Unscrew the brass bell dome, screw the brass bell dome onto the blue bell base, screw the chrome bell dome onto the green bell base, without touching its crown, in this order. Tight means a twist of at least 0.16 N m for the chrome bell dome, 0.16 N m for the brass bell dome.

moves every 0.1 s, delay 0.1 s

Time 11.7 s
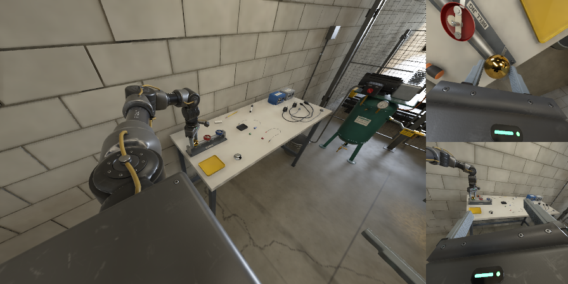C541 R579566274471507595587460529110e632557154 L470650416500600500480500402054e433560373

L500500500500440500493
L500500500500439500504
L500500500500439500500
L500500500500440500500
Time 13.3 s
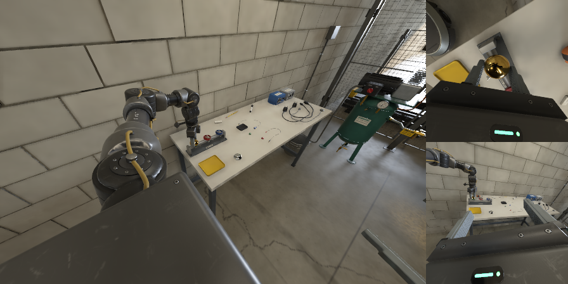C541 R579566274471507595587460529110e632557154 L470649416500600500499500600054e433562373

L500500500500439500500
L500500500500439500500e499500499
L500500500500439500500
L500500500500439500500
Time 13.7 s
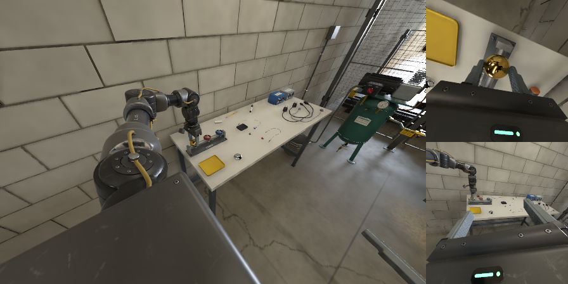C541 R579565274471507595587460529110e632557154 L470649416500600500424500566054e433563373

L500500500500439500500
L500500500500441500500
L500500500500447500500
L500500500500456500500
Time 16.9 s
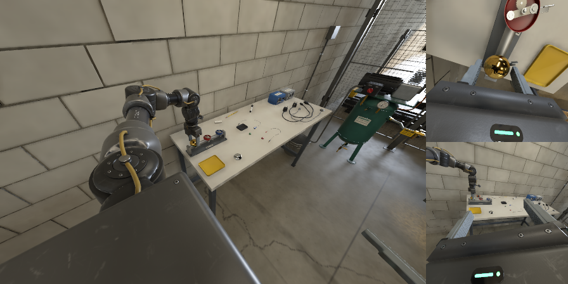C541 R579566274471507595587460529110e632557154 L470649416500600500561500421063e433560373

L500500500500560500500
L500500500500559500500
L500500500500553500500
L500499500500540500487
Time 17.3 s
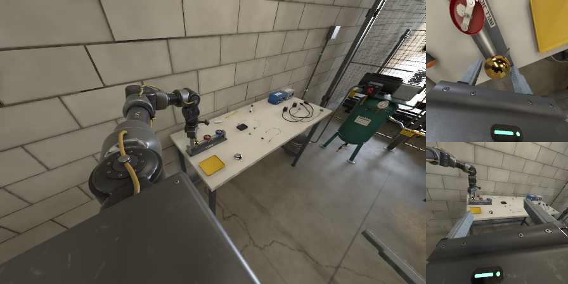C541 R579565274471507595587460529110e632557154 L470650416500600500483500401063e433560373

L500499499500510500500
L500500499500479500500
L500500500500456500500e500498500
L500500500500444500493
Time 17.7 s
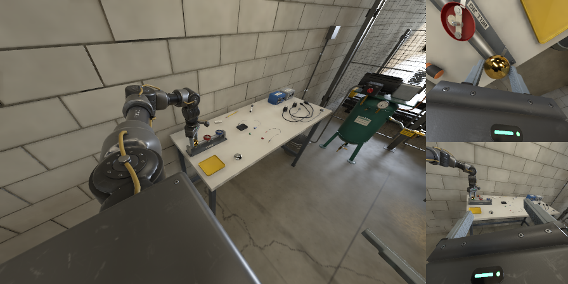C541 R579565274471507595587460529110e632557154 L470649416500600500480500402054e433560373

L500500500500439500500
L500500500500439500500
L500500500500440500500
L500500499500440500500
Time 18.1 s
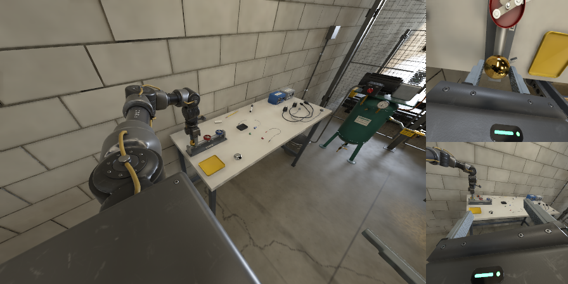C541 R579565274471507595587460529110e632557154 L470649416500600500559500419054e433560373

L500500499500439500500
L500500499500439500500
L500500499500439500500
L500500499500440500500e500498501
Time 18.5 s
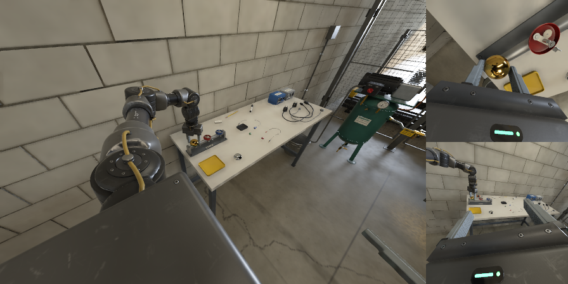C541 R579565274471507595587460529110e632557154 L470649416500600500600500491054e433561373

L500500499500440500500
L500500499500439500500
L501500499500439500500
L501500499500440499500
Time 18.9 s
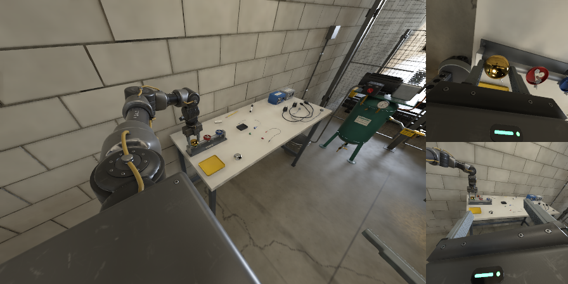C541 R579565274471507595587460529110e632557154 L470649416500600500573500569054e433561373

L501500499500440499500
L501500499500439499500
L501500500500439500500
L501500500500440500500
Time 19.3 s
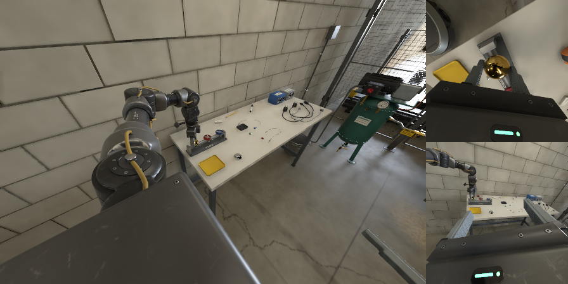C541 R579565274471507595587460529110e633557154 L470649416500600500497500600054e432562372

L501500500500440499500
L501500500500439499500
L501500500500439499500e499499500
L501500500500439500500
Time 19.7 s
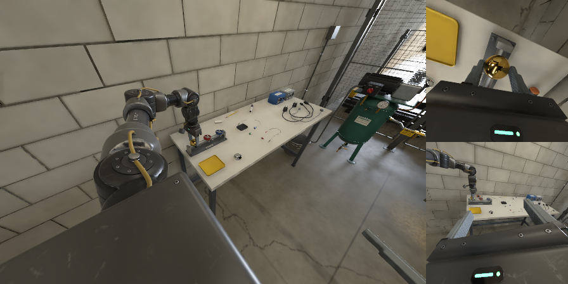C541 R579565274471507595587460529110e633557154 L470649416500600500424500565054e432563373

L501500500500439500500
L500500500500441499500
L500500500500448499500
L500500500500456500500
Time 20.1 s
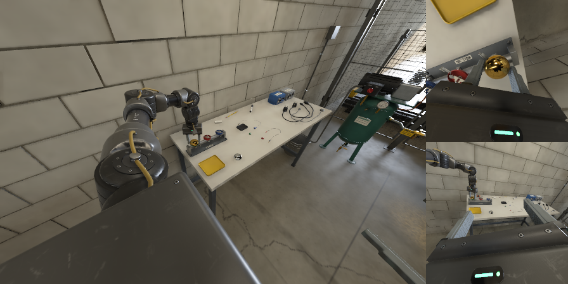C541 R579566274471507595587460529110e632557154 L470649416500600500401500487054e432563372

L500500500500473500500
hold
hold
hold
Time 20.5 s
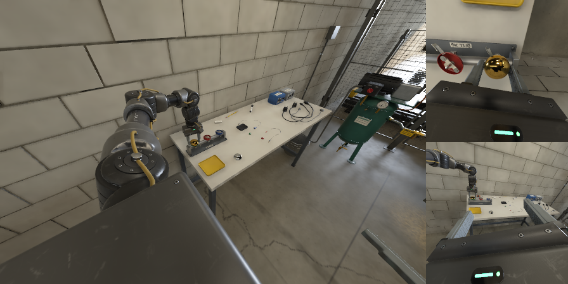C541 R579566274471507595587460529110e632557154 L470649416500600500410500457054e433564372

L500500500500516500510
L500501500500533500509
L500501500500548500500
L500501500500555500500e501496502
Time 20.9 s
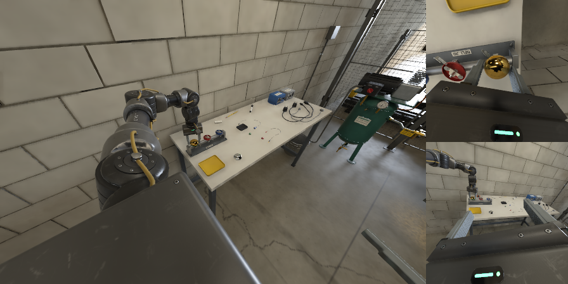C541 R578566275471507595587460529110e632557154 L470649416500600500401500485063e432564373

L500500500500560500500
L500499500500561500500
L500500500500561500500
L500500500500560500500
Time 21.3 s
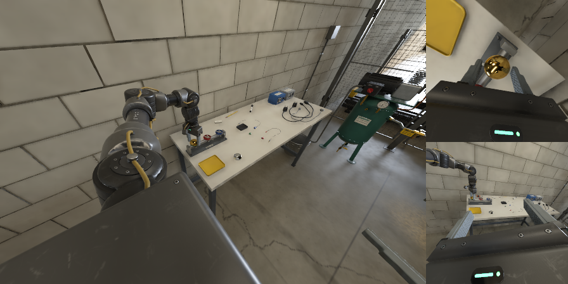C541 R578565274471507595587460529110e632557154 L470649416500600500422500562063e432562373

L500500500500560500500
L500500500500560500500
L500500500500560500500
L500500500501561500500
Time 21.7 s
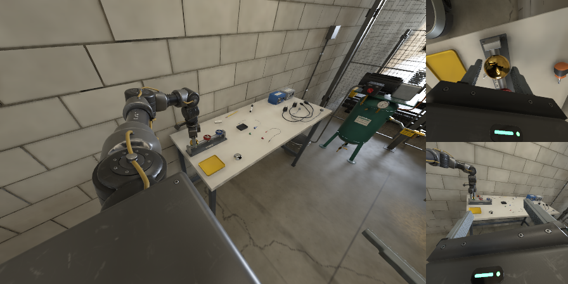C541 R578565274471507595587460529110e632557154 L470649416500600500494500600063e433562373

L500499500501561500500e499496500
L500499500500560500500
L500499499500560501500
L500500499500561501500
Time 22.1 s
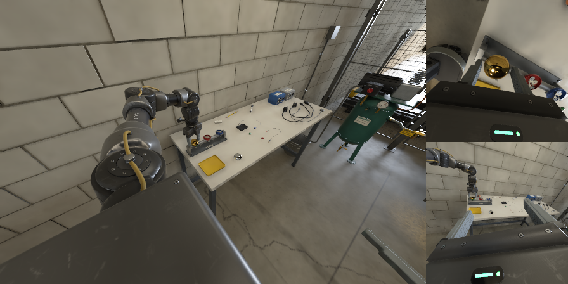C541 R579565274471507595587460529110e632557154 L470649416500600500571500571063e433561373

L500500500500561500500
L500500500500560500500
L500500500500561500500
L500500500500561500500e500495500
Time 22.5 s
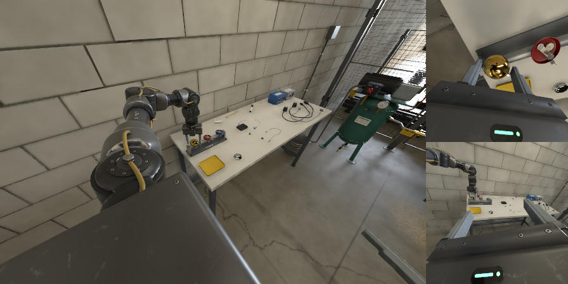C541 R579565274471507595587460529110e632557154 L470649416500600500600500494063e433561373

L500500500500561500500
L500499500500561500500
L500500499500560500500
L500500500500561499500
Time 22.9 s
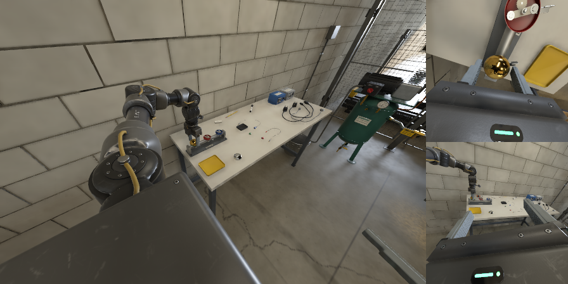C541 R578565274471507595587460529110e632557154 L470649416499600500561500421063e433560373

L500500500500561500500
L499499500500560500500
L500500500500553500500
L500500500500540500487
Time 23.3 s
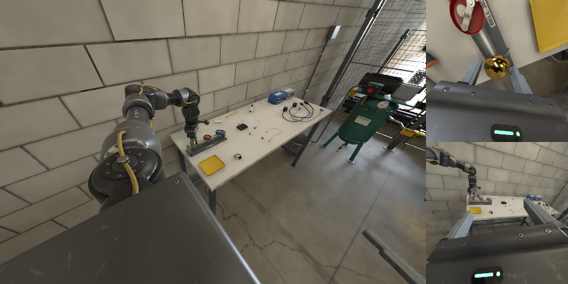C541 R579565274471507595587460529110e632557154 L470649416500600500483500401063e433559373

L500500500500510500500
L500500500500479500500
L500500500500455500500
L500500500500445500500e500498501
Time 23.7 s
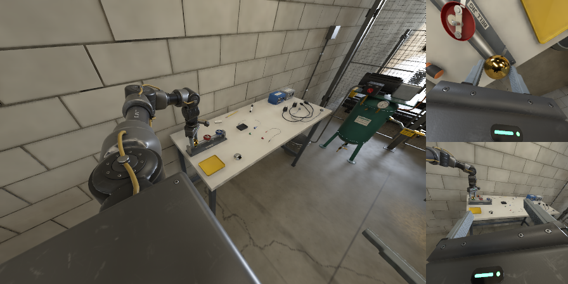C541 R579565274471507595587460529110e632557154 L470649416500600500481500402054e433560373

L500500500500441500493
L500500500500439500504
L500500500500439500500
L500500500500439500500
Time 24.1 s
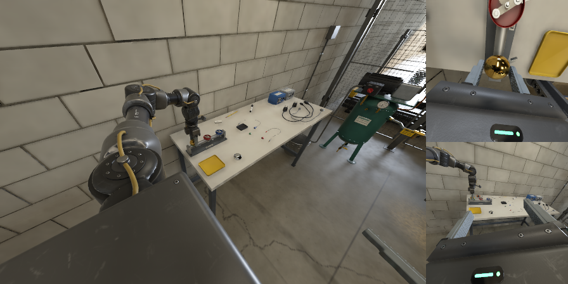C541 R579565274471507595587460529110e632557154 L470649416500600500559500419054e433559373

L500500500500439500500
L500500500500439500500
L500500500500439500500
L500500500500439500500
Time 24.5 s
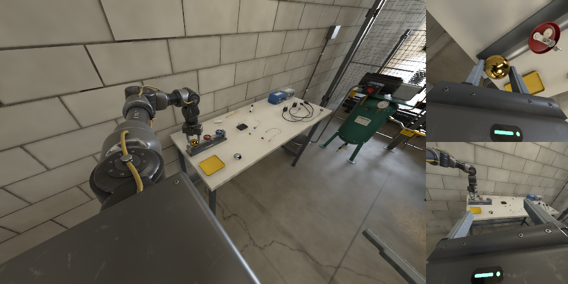C541 R579565274471507595587460529110e632557154 L470649416500600500600500491054e433560373

L500500499500440500500
L500500499500440500500e500498501
L500500500500440500500
L501500500500440500500
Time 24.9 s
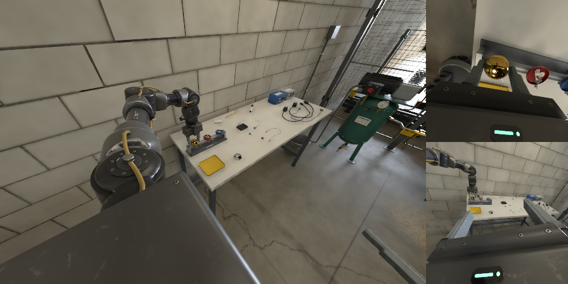C541 R579565274471507595587460529110e632557154 L470649416500600500573500568054e433561373

L501500500500440500500
L501500500500440499500
L500500500500439499500
L500500500500439500500
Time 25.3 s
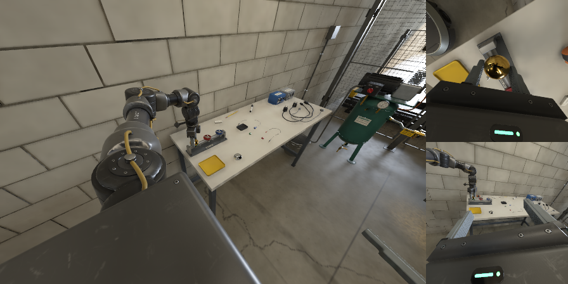C541 R579565274471507595587460529110e633557154 L470649416500600500498500600054e433562373

L500500500500439500500
L501500500500439500500
L501500500500439500500
L500500500500440500500
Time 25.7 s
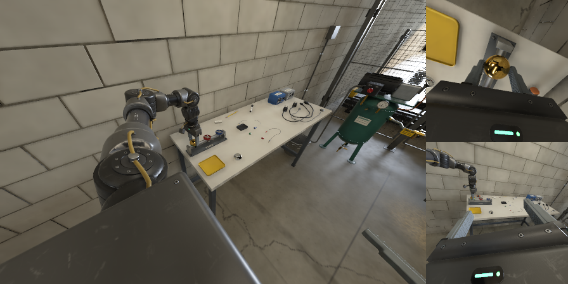C541 R579565274471507595587460529110e633557154 L470649416500600500423500564054e433563373

L500500500500440500500e499499499
L500500500500440500500
L500500500500447500500
L500500500500457500500
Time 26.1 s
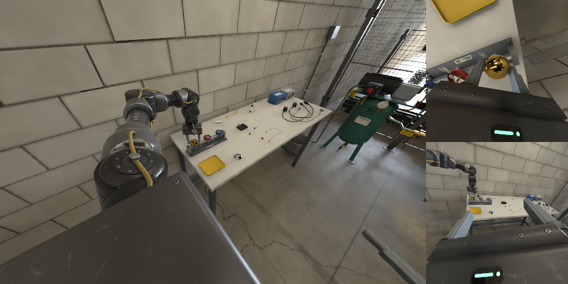C541 R579565274471507595587460529110e632557154 L470649416500600500401500487054e433563373

L500500500500474500500
hold
hold
hold
